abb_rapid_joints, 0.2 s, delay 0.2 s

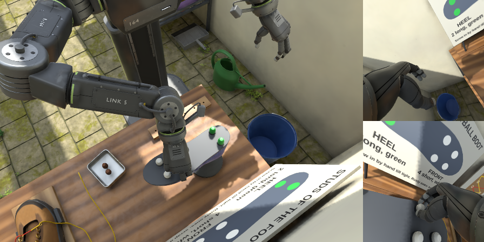R joints 111 35 -120 100 66 -67 93, 590 -162 196, -1 1 -100, 94 -34 -1, 11, tips 13 28 104, 20 52 105, 5 51 105, -8 35 47, -18 35 43. L joints 139 53 -127 133 76 -76 96, 449 206 286, 0 0 -100, -95 -32 0, 53, tips 13 -7 104, 20 -72 106, 5 -72 105, -8 -34 55, -18 -33 50. Torso joints 701. Base. Camera 762 -246 864, -39 20 -90, 52 86 -4
T_ROB_R: MoveAbsJ [111.5,34.6,-120.1,100.0,66.1,-67.0,93.1], vmax, fine, tool0;
T_ROB_R: g_MoveTo 11.0;
T_ROB_R: Set_thumb [12.6,27.8,104.3];
T_ROB_R: Set_index [19.8,51.6,105.0];
T_ROB_R: Set_middle [5.1,51.2,104.9];
T_ROB_R: Set_ring [-8.1,35.3,47.2];
T_ROB_R: Set_little [-18.2,34.5,42.8];
T_ROB_L: MoveAbsJ [139.2,52.7,-127.1,132.8,75.5,-76.2,96.1], vmax, fine, tool0;
T_ROB_L: g_MoveTo 52.8;
T_ROB_L: Set_thumb [12.9,-6.7,104.3];
T_ROB_L: Set_index [20.2,-72.1,105.6];
T_ROB_L: Set_middle [5.5,-72.0,105.2];
T_ROB_L: Set_ring [-8.4,-33.9,55.4];
T_ROB_L: Set_little [-18.3,-32.7,49.7];
Set_torso [701.3];
Set_base [0.0,0.0,0.0];

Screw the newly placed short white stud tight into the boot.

T_ROB_R: MoveAbsJ [117.2,15.4,-133.1,85.1,89.3,-80.1,125.6], vmax, fine, tool0;
T_ROB_R: g_MoveTo 10.4;
T_ROB_R: Set_thumb [13.2,27.6,104.4];
T_ROB_R: Set_index [19.8,52.5,104.9];
T_ROB_R: Set_middle [4.8,51.7,105.0];
T_ROB_R: Set_ring [-7.9,34.7,47.4];
T_ROB_R: Set_little [-17.9,34.6,42.6];
T_ROB_L: MoveAbsJ [139.2,52.6,-127.0,132.8,75.7,-76.2,96.1], vmax, fine, tool0;
T_ROB_L: g_MoveTo 52.7;
T_ROB_L: Set_thumb [12.9,-6.5,104.3];
T_ROB_L: Set_index [20.2,-72.2,105.7];
T_ROB_L: Set_middle [5.4,-71.8,105.1];
T_ROB_L: Set_ring [-8.5,-34.6,55.2];
T_ROB_L: Set_little [-17.8,-32.3,49.5];
Set_torso [700.5];
Set_base [0.1,0.0,0.0];
